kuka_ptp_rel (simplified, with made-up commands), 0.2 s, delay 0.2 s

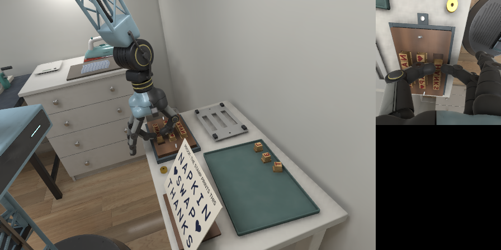R joints -24 29 6 132 -18 18 -147, 487 227 46, 6 -2 -100, -97 -23 -5, 10, tips 0 -18 158, 30 94 176, 0 15 160, -30 95 176. Torso joints 487. Base. Camera 583 -400 502, 1 82 -57, 99 -9 -12

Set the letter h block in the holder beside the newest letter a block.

GRIP(0.0)
